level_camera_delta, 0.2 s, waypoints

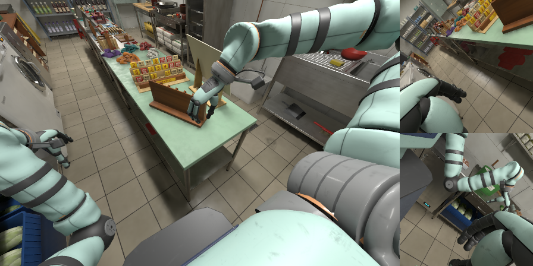R 20 273 289, -1 100 0, -90 0 -43, 22, tips 13 22 104, 20 56 105, 5 57 105. L -393 367 217, 0 100 0, 48 0 -88, 81, tips 13 10 103, 18 -89 104, 3 -90 105. Base. Head -29 46. Camera 605, 3 77 64, 100 -4 0

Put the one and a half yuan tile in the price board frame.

R501500501500500501501t500500500i500500500m500500500 L501500501500500500500 B529532466
